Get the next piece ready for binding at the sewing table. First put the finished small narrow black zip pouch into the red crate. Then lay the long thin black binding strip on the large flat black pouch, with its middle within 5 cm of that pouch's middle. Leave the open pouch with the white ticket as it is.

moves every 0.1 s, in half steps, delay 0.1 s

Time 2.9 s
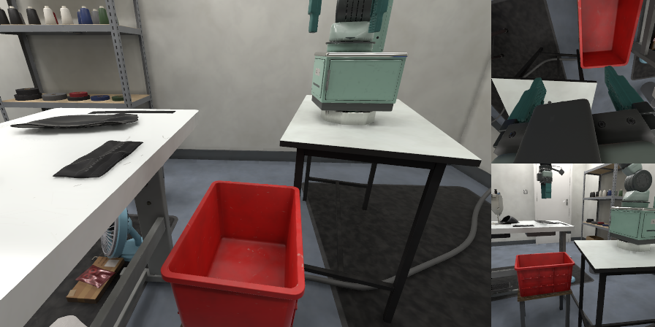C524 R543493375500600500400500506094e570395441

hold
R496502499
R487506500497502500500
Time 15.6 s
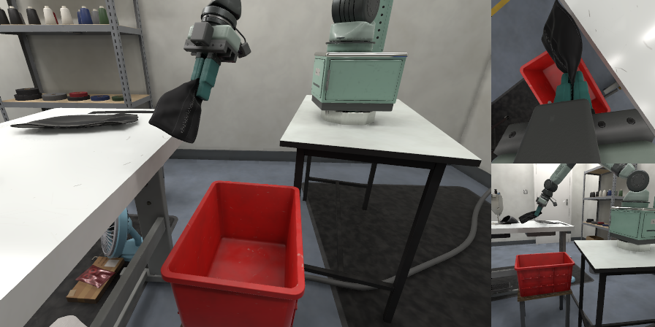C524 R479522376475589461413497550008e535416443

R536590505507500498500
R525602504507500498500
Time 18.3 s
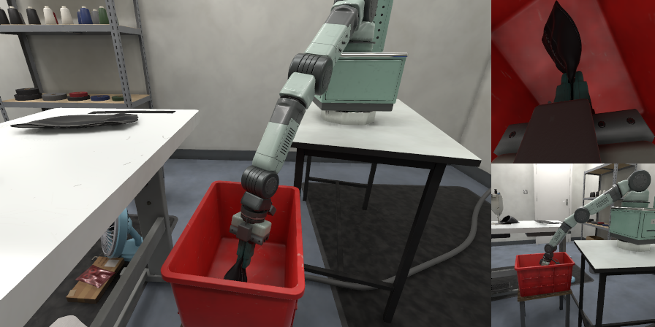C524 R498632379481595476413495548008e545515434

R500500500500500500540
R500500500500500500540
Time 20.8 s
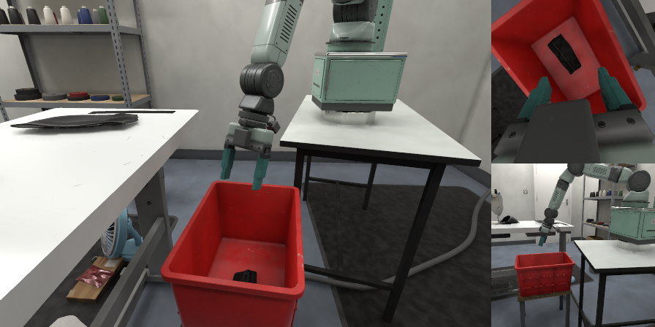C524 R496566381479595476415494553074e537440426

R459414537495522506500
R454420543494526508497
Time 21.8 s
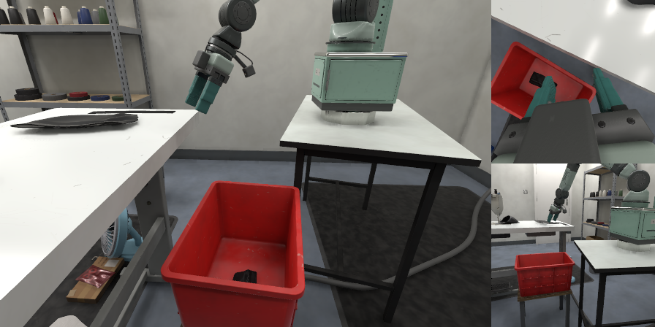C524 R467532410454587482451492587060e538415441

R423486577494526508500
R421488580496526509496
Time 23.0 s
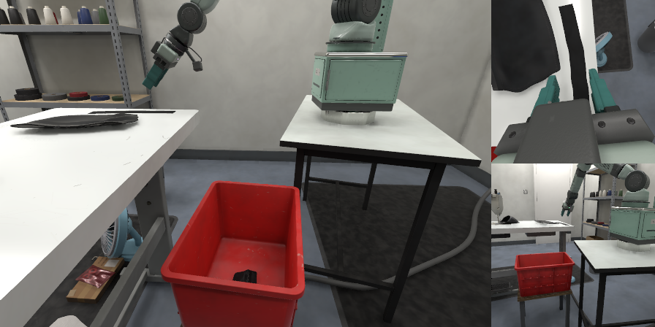C524 R425525457436577499498500600048e519421461

R494498508
hold
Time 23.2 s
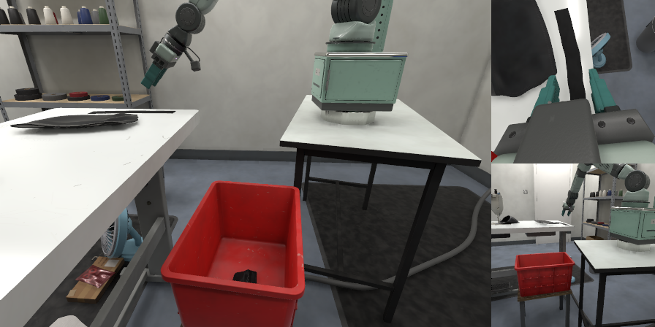C524 R424525458436577500500500600048e519421462

hold
hold
R494508501
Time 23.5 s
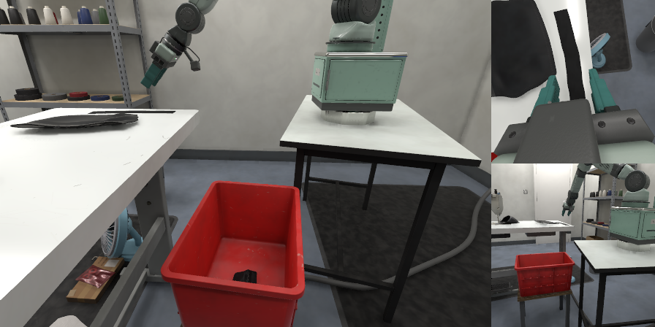C524 R424525458436577500500500600048e519421462

R487518500
R479534501
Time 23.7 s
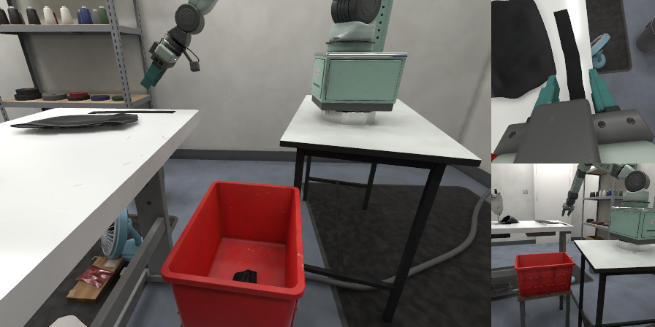C524 R423526458436577500500500600048e518422462

R472544501
R468550503
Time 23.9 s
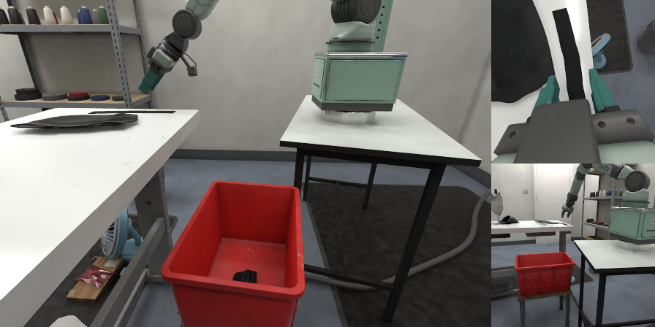C524 R420530458436577500500500600048e516426462

R469548501
R474542501
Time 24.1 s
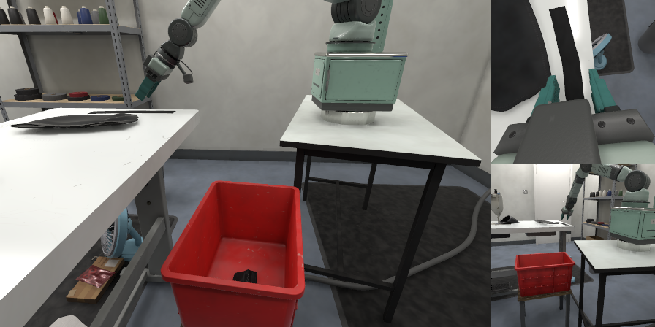C524 R416536459436577500500500600048e512434462

R479536501
R484528501
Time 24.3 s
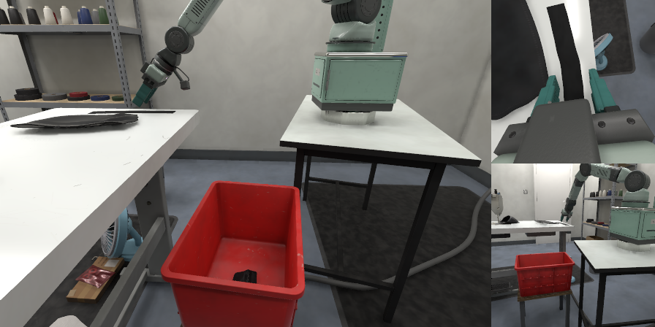C524 R414540459436577500500500600048e510439462

R487524500
R490518500
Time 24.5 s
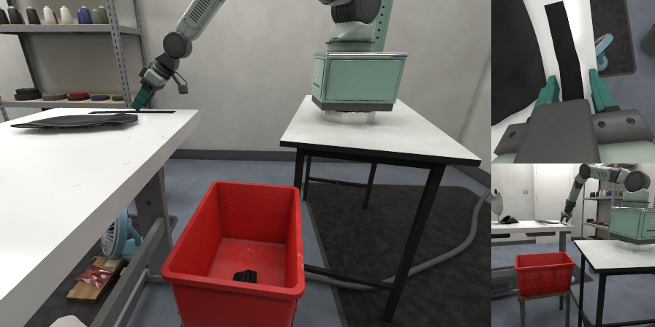C524 R412542459436577500500500600048e510441462

R493510500
R497506500
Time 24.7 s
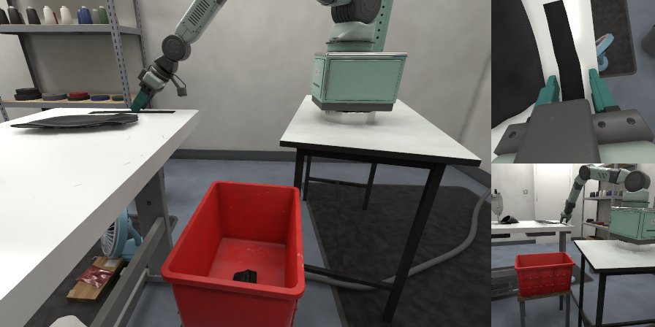C524 R412544459436577500500500600048e509443462

hold
hold
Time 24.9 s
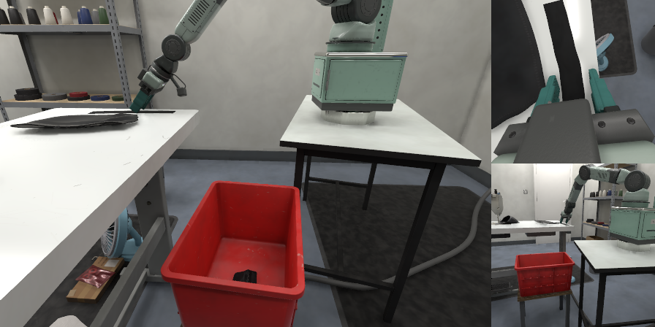C524 R412544459436577500500500600048e509443462

R497506500499500502460
R497506500499500502460
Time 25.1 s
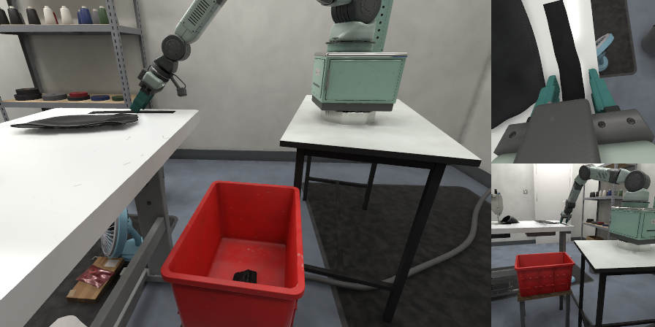C524 R412544459436577500500500600048e509443462

R497506500500500500460
R498506496500498500490
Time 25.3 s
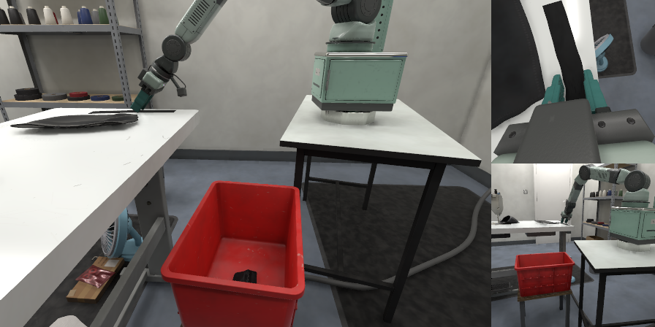C524 R411544459436577500501500600026e509443462

R497506500500498500491
R499506504500500500494
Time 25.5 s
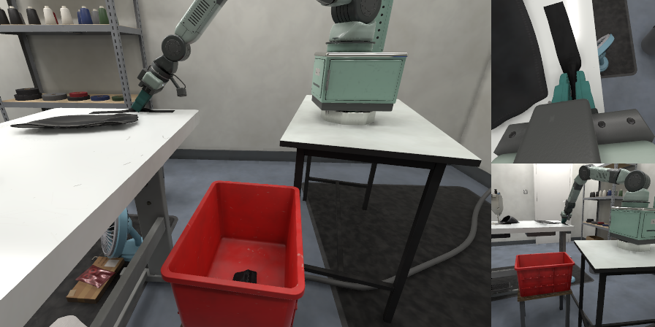C524 R411544459436577500500500600023e509443463

R498506496500500500490
R500506500500500500495
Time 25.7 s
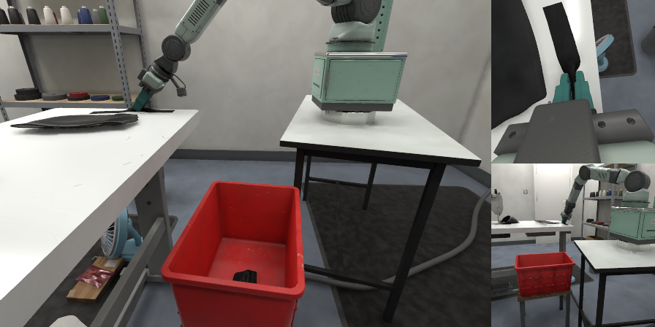C524 R411544459436577500500500600010e509443463

R500506500500500500494
R498506499500500500494
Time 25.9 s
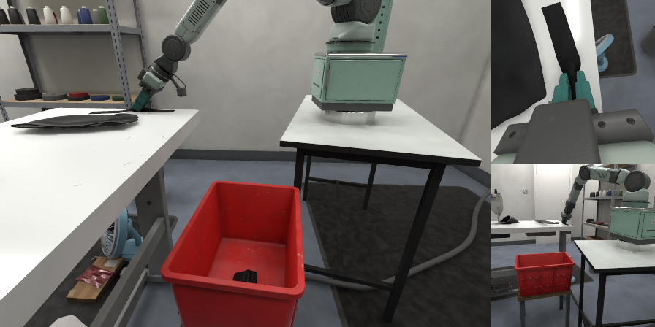C524 R411544459436577500500500600010e509443463

R498506499500500500495
R498506499500500500495
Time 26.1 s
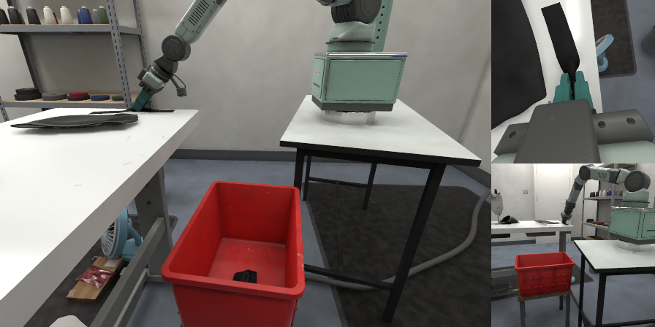C524 R411544459436577500500500600010e509443463

R496502499500500500495
R490494497
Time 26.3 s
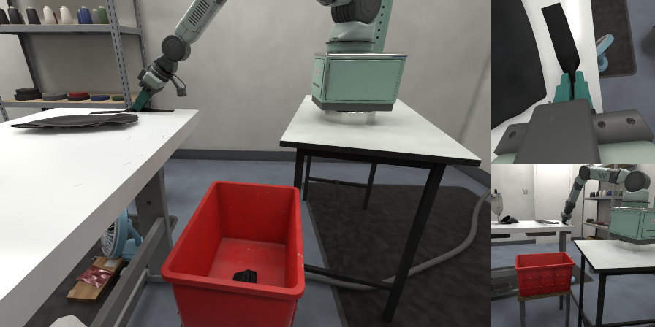C524 R411544459436577500500500600009e509443463

R480478497
R470460497
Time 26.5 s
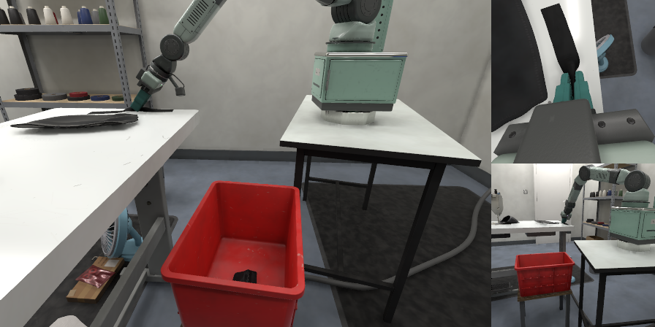C524 R409542459436577500500500600009e509444462

R470458497e504500491
R477466497
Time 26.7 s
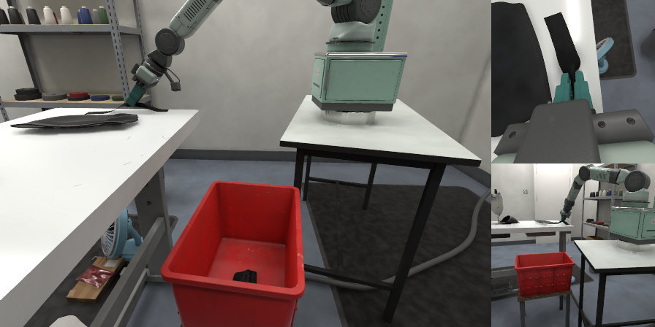C524 R406538458436577500500500600009e509444462

R487480497
hold
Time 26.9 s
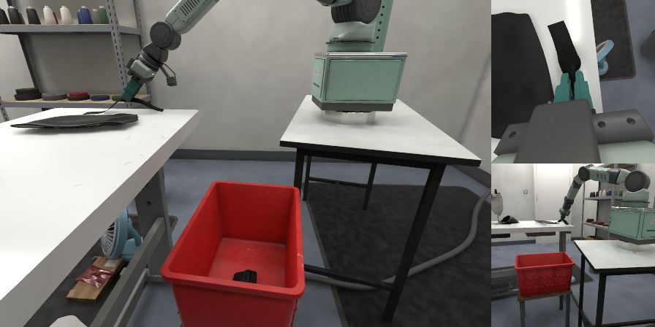C524 R404535458436577500500500600009e509444461

hold
hold
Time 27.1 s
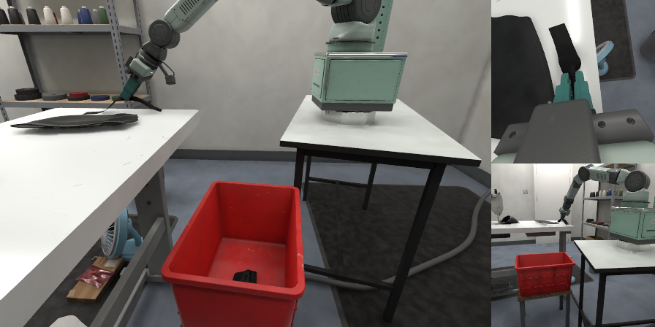C524 R404534458436577500500500600009e509444461

R494500495
R485500486500498503500
R471500475499496504500
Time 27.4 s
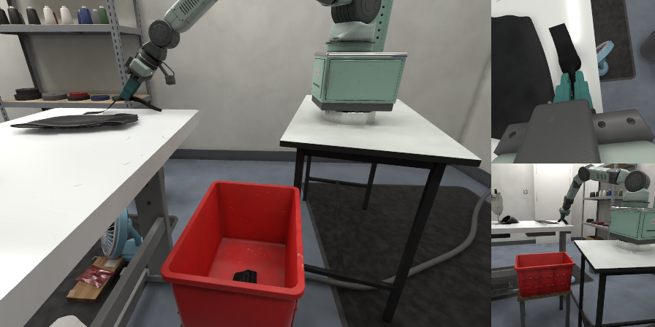C524 R403534458436577500500500600009e509445461

R461500465501496506500
R459500458501496506500
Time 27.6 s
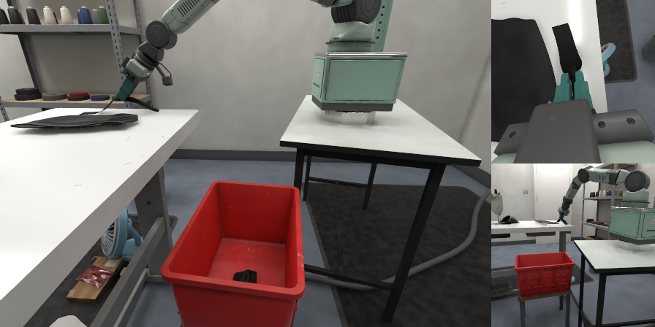C524 R400534455435576499498500600009e509448460

R460500454500494507500
R469500449500494507500
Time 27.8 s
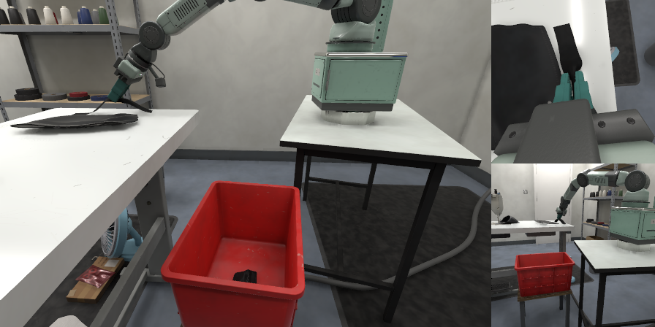C524 R396535451433575498497499600009e508455459

R481500443500496507500
R494500435498496506500
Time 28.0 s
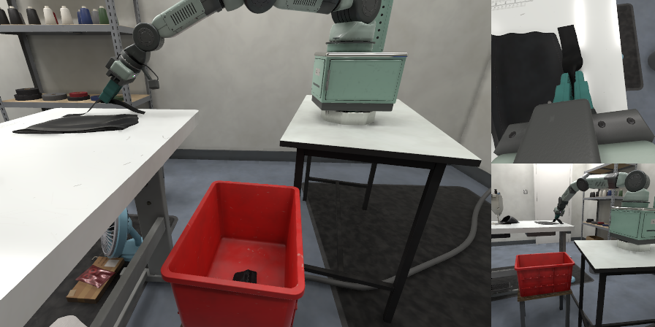C524 R392535446432573497495499600009e508462458

R503502437498494506500
R506502436500494507500
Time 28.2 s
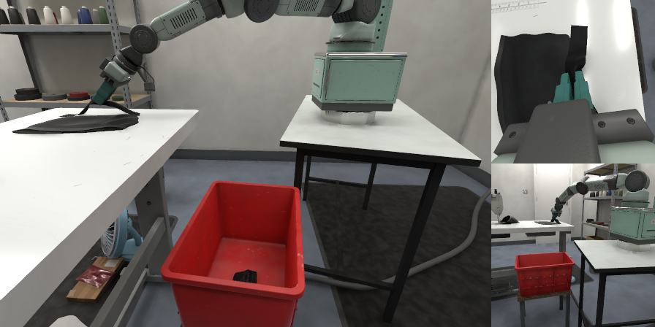C524 R392535438430571495493500600009e508466457

R509502436500496507500
R512504441499496504500
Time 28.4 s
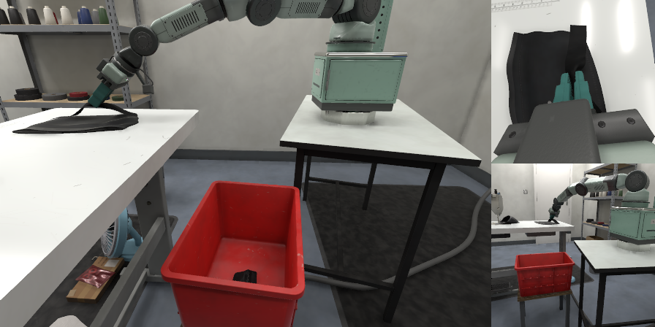C524 R392535432429570494491500600009e510469454

R513508447499496504500
R515510451500496503500
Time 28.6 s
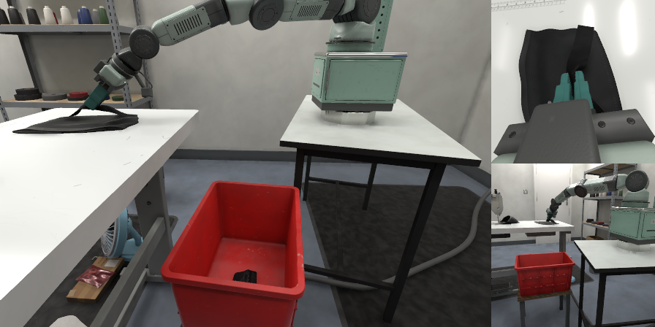C524 R393535425427568493490500599009e511471452

R514510458500496503500
R510508470
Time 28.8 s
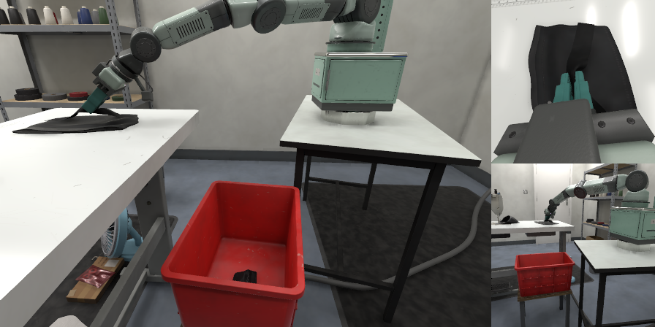C524 R395536420427567492488500599009e512473450

R507506480
hold
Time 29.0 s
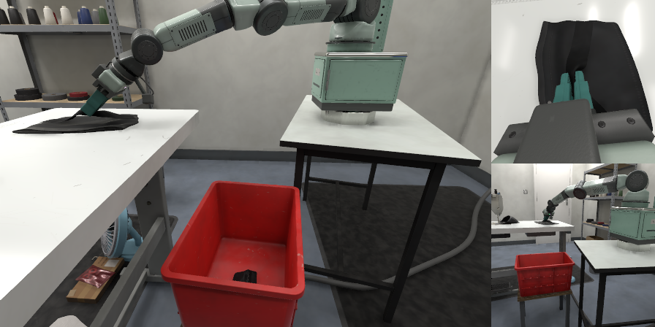C524 R396537416426567491487500599009e513475449

hold
R500500500
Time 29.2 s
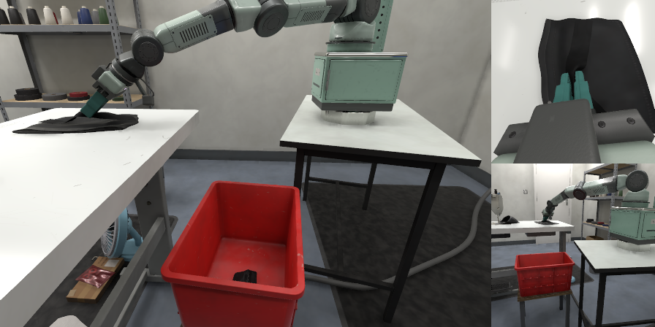C524 R397538415426567491487500599009e513475448

hold
R500500500500500500540
R500500500500500500540
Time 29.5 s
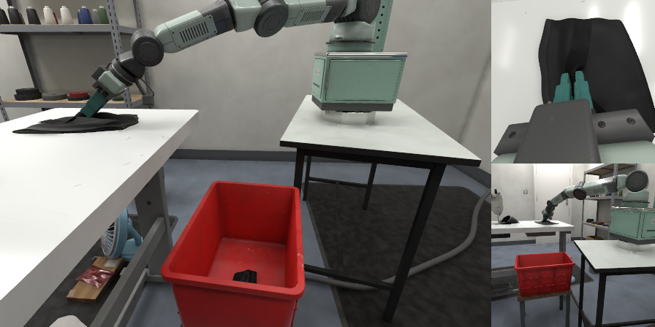C524 R397538415426567491487500599009e513475448

R500500500500500500540
R500500500500500500533
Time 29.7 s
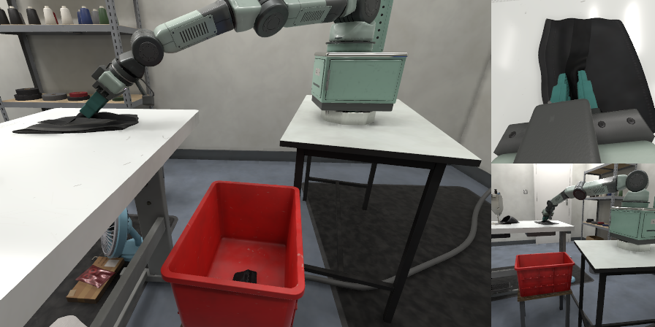C524 R397538415426567491487500599025e513475448

hold
hold
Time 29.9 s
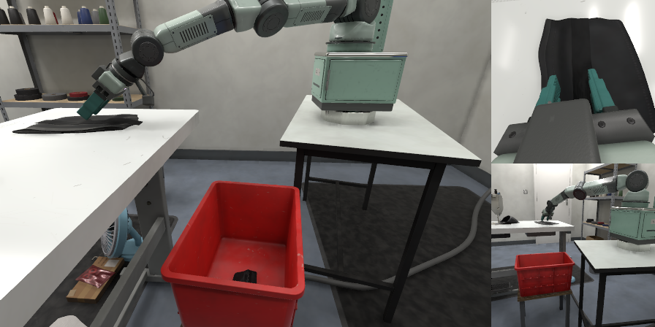C524 R397538415426567491487500599050e513475448

R500498500
R502492501
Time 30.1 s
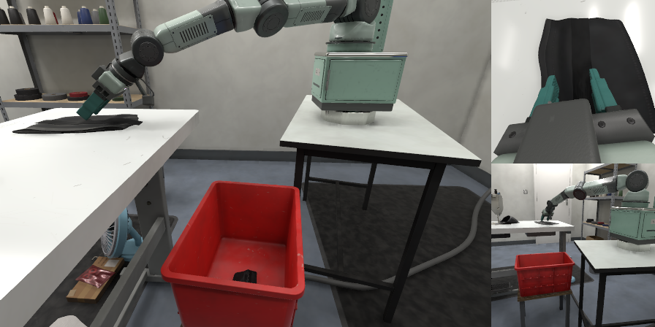C524 R397538415426567491487500599050e513475448

R506484502500500500506
R516470502
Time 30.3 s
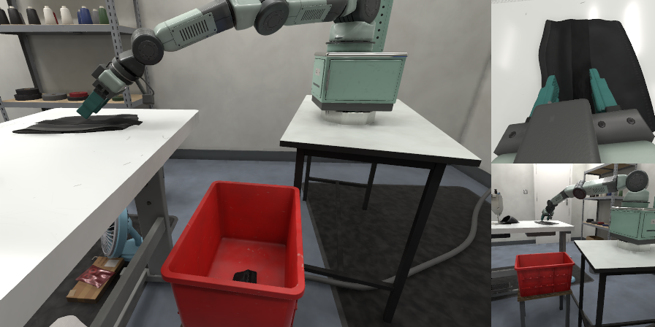C524 R397536415426567491487500599056e514474448

R525458504500500500513
R536446510
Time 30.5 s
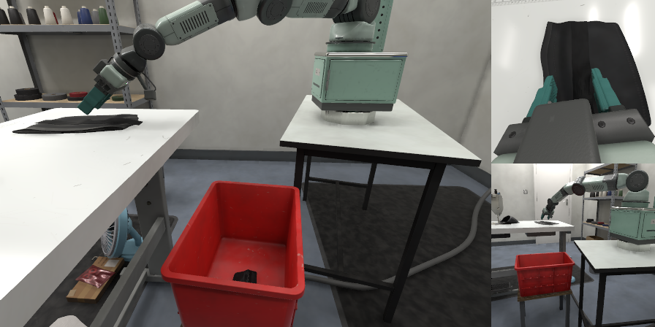C524 R399533416426567491487500599063e515468445

R548440516500500500514
R560438523
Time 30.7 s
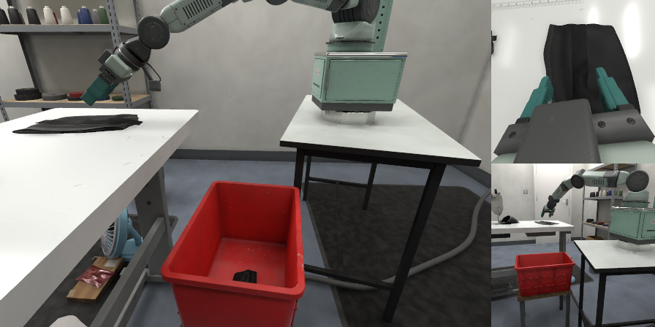C524 R403527417426566490487500599076e518457442

R569440532501500498511
R572444535
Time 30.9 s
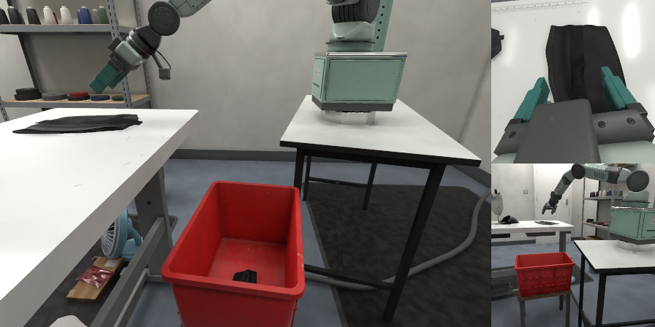C524 R410520420426566490487500599090e522443440

R572444535
R564450534
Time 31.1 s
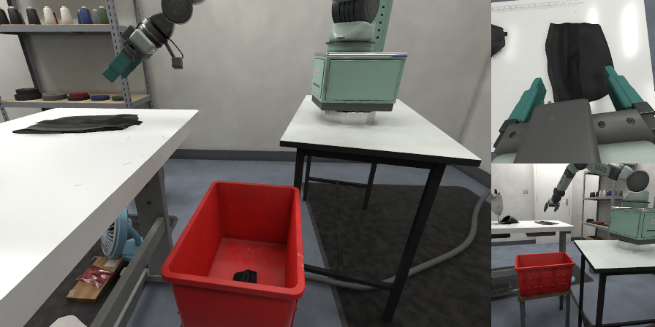C524 R418514423426566490487500599094e526431442

R553458530
R537472521
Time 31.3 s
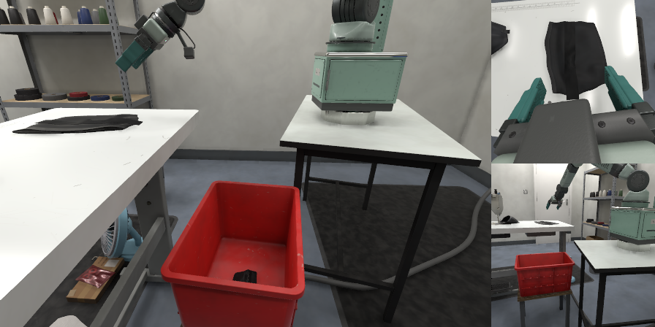C524 R425508426426566490487500599094e530421444

R523482513
R511492506
